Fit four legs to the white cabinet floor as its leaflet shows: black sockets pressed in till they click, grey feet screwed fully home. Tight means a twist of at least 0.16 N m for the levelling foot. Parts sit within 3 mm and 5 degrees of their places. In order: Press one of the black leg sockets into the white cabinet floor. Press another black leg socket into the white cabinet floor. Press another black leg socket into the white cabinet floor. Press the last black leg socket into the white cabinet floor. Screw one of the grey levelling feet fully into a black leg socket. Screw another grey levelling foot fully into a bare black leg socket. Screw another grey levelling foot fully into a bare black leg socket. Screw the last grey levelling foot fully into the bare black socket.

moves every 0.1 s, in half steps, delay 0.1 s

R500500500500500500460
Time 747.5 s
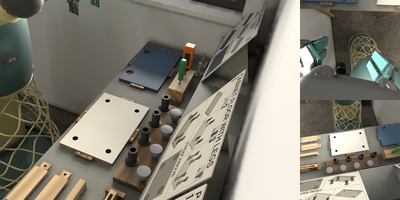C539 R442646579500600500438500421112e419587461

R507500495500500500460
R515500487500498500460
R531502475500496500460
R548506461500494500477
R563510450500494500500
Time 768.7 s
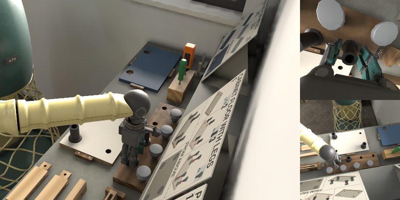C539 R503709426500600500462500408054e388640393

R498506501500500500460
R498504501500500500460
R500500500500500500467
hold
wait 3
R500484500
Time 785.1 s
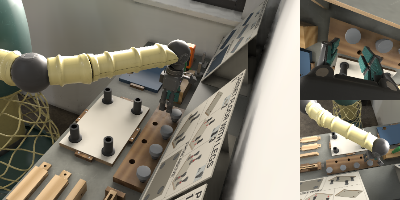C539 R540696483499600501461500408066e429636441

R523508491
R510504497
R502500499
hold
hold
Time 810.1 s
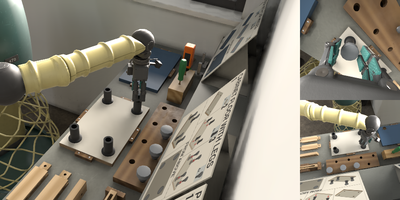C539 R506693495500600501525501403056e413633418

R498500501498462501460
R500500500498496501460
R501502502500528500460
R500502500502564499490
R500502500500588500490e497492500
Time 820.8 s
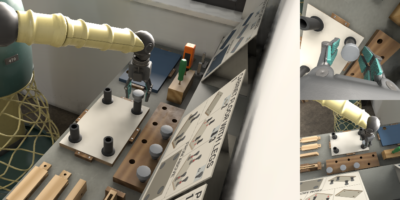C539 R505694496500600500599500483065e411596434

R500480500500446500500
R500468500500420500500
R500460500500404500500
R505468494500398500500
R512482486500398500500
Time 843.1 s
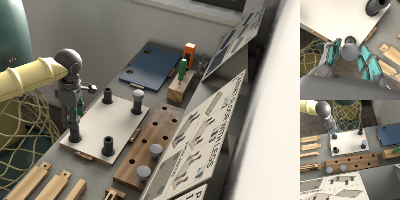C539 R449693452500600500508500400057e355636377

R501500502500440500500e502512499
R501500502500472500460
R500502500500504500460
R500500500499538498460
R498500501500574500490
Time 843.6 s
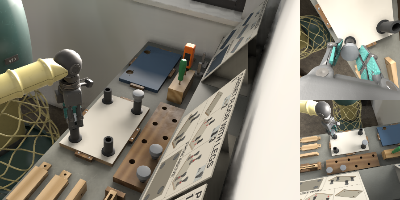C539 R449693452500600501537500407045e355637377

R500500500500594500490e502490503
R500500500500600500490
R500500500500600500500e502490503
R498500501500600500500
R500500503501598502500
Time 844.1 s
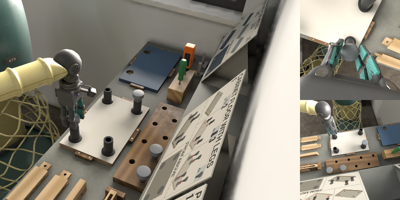C539 R449693452501600500451500413045e354633377

R500500503501598502500e502488503
R500500503501600502500
R500500500501600502500e497490500
R498500501501598502500
R498500501501598502500
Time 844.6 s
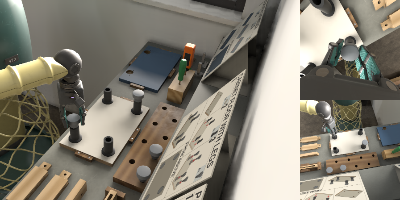C539 R449693451500600500401500489045e354630378

R498500501500600500500e500486503
R498500501501600502500
R500500500503598500500
R501500502503600500500e500488503
R500500503500600500500
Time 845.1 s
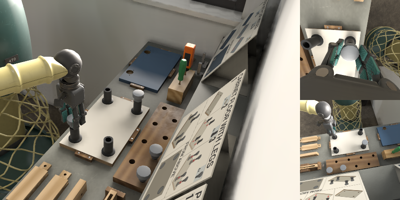C539 R449693451500600500433500574045e354625379

R500500503500598500500e500486503
R501500502503600500500
R500500500503600500500
R501500502502600499500e497486502
R500500503502602499500
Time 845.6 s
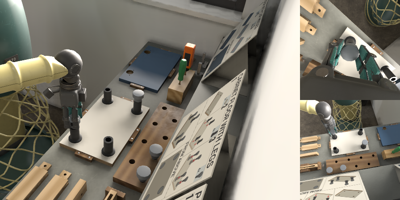C539 R449693451500600500521500598045e354621380

R501500502502604499500
R501502502502604499500e498484504
R501502502502604499500
R500502500502604499500e499484506
R500502500502586499500
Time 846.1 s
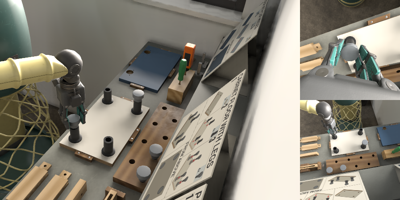C539 R449693452500600500593500536045e354615382

R500500500502542499500
R500500500499510498500
hold
hold
R500500500500488500512
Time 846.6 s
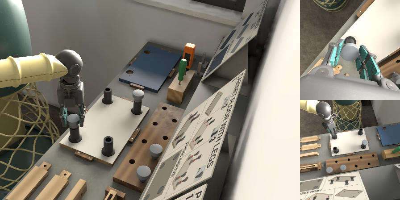C539 R449693452500600500600500509045e354614382

R500498500500472500500
R500498500499442498500e498518494
R501500502499414498500
R501500502500402500500
R501500502500398500500e500522493
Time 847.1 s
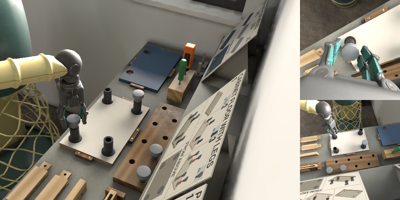C539 R449693451500600500582500557057e354617381

R500500500500400500500
R500500500500398500500
R501500502500400500500e501520494
R500500503500400500500
R500500500498398501500e501520494
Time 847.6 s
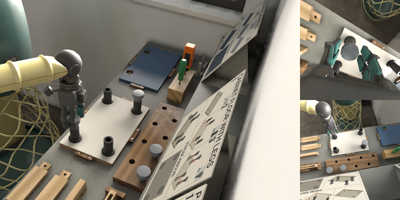C539 R449693452500600500500500600057e354623379

R500498500499400498500
R500500500500400500500
R500500500498400501500e502518496
R501500502500400500500
R501500502500398500500
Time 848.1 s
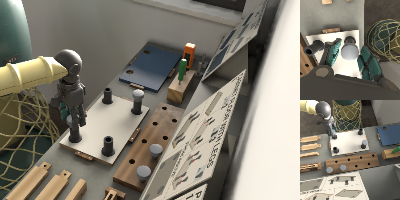C539 R449693452500600500418500558057e354628378

R500500500500398500500e500516497
R498500501498400501500
R500500500498398501500e503516498
R501500502500398500500
R501500502500400500500
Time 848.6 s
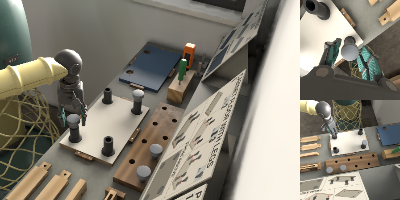C539 R449693452500600500406500465057e355632378

R500498500499400498500e502516499
R500500500500398500500
R498502501500398500500
R501500502500400500500e500514497
R501498502497400500500
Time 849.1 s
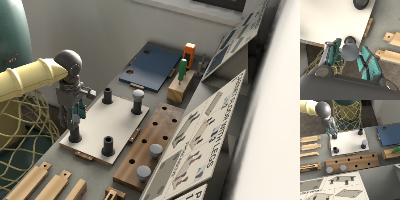C539 R449693452500600500475501403057e355636377

R500500500497400500500
R498500501500420500500e503512500
R498500501500448500460
R500500500500484500460
R501502502500514500460
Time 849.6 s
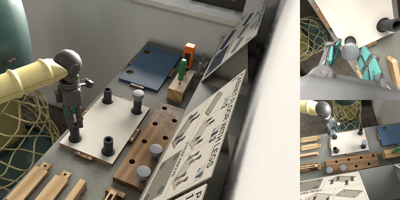C539 R449693452500600500544500410048e355637377

R501502502500550500490
R501502502500582500490e501492502
R501502502500596500490
R501502502500600500500e500496500
R500502500502600499500
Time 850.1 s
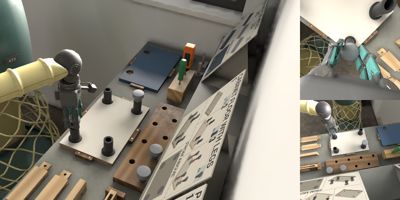C539 R449693452500600500481500402045e355635377

R500502500502598499500
R500502500500600500500
R501502502500600500500e501490502
R501502502500600500500
R500502500502600499500
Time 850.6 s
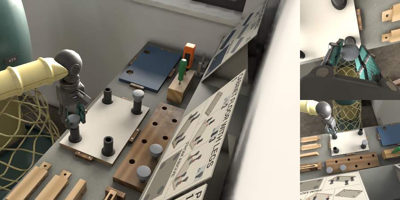C539 R449693452500600499409500458045e355631378

R500502500502598499500e496490501
R500502500502598499500
R500502500502598499500e500492503
R500502500500600500500
R500502500500600500500
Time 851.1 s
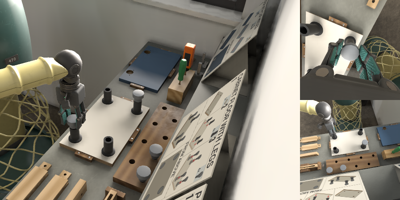C539 R449693452500600500412500548045e354628378

R500502500502600499500e497486502
R500502500502600499500
R500502500500600500500e500488503
R498502501500600500500
R498502501500600500500
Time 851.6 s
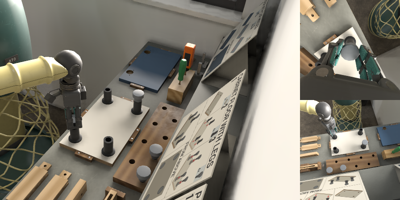C539 R449693451500600500488500599045e354623379

R500502500500602500500e500486503
R501502502500602500500
R501502502500604500500
R498502501500604500500e498482504
R498502501502604499500
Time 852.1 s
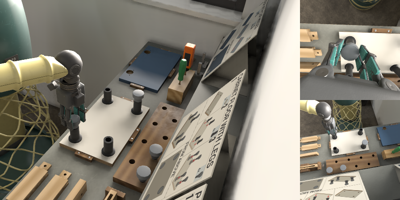C539 R449694451500600500576500565045e354618381

R500502500502604499500
R501502502500572500500e500488503
R501502502500530500500
hold
hold
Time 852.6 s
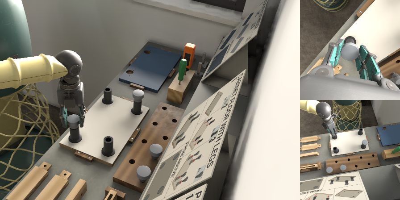C539 R449694451500600500600500508045e354615381

R500500500500500500500
hold
hold
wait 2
R501500502500488500512
R501500502500470500500
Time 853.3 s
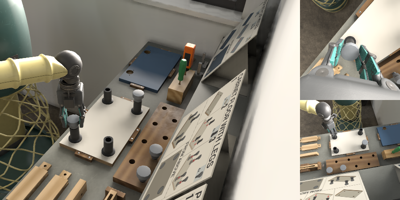C539 R449694451500600500599500511045e354615381

R500500503500440500500
R501500502500414500500e501518494
R500500500499402498500
R500500500499398498500e501522494
R500498503498398501500
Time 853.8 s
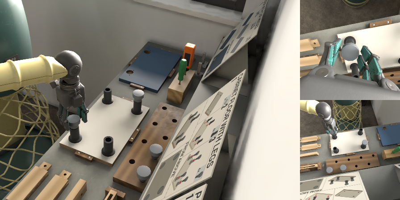C539 R449694451501600500563500578057e354620380

R501500502498398501500e501518494
R501500502500400500500
R500500500500400500500e502522496
R499500498500400500500
R500500500500398500500
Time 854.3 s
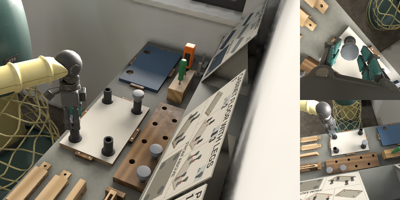C539 R449694452500600500472500596057e354625379

R500500500500400500500e503520498
R501500502498400501500
R500500500500400500500
R498500501500398500500e500518497
R498500501500398500500
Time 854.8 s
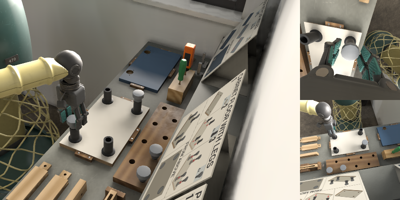C539 R449694452500600500405500532057e354629378

R501500502499398498500
R501500502499400498500e504518499
R500500500498400501500
R500500500498398501500
R501500502500400500500e500514497
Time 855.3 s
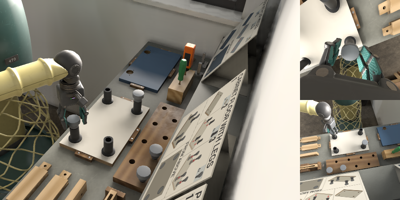C539 R449694451500600500420500440057e355633377

R500500503500398500500
R500500500498398501500
R500498500497400500500e500516497
R501498502500398500500
R500502500500400500500
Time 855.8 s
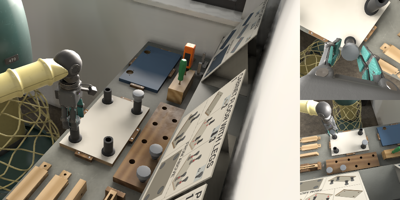C539 R449694452500600500504500400057e355637377

R500500500500422500500
R500500503500450500460
R501500502500482500460
R500502500500514500460e500502500
R500502500500550500490
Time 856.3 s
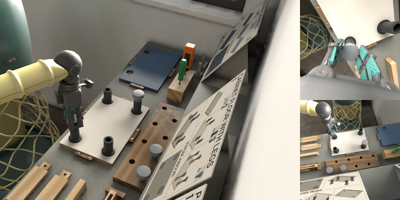C539 R449694452500600501539500408045e355638377

R500502500500580500490e501496502
R500502500500598500490
R500502500500604500500e502490503
R500502500500604500500
R500504500501602502500e502490503
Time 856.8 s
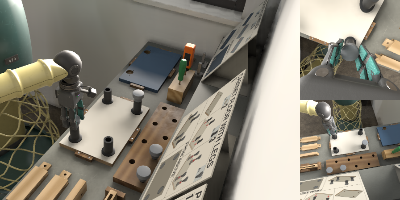C539 R449694452501600500453501412045e355635377

R500504500501604502500
R498506501501604502500e502490503
R498506501501602502500
R498506501501604502500e501492502
R500508503501604502500
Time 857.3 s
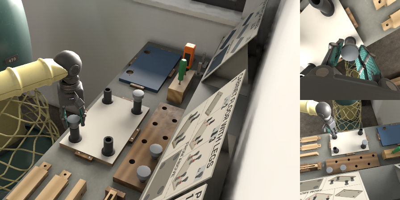C539 R449694451501600500401501490045e354631377

R500508503501604502500
R500510503501604502500e501494502
R498510501503604500500e498496501
R500510500503604500500e498492501
R501512502503602500500e502492503
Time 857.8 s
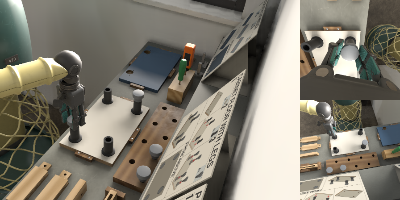C539 R449694451501600500437501578045e354627378

R500512503501602502500e501492502
R501512502503604500500e498492501
R501514502503604500500e498490501
R501514502503604500500e498490501
R501516502503604500500e498492501
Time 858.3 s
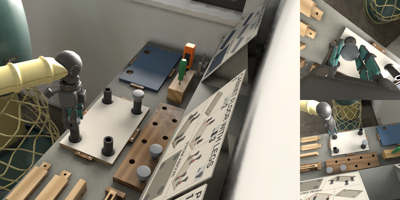C539 R449694451500600499530501595045e354623379

R501516502502604499500e498494501
R501516502502604499500e497494500
R500518500503604498500
R500518500503602498500
R500518500502594499500e500492503
